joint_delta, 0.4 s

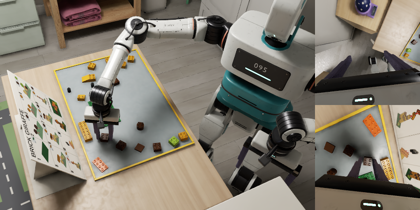R joints 93 52 -113 69 -81 72 -16, 537 -413 27, 0 0 -100, 53 -85 0, 42. L joints 113 36 -92 89 -71 102 -125, 475 180 284, 0 0 -100, 0 -100 0, 128. Torso joints 326. Base. Camera 1082 162 1193, -54 -33 -77, -58 81 6

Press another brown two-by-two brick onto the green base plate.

R497499500499499496500478 B500500500
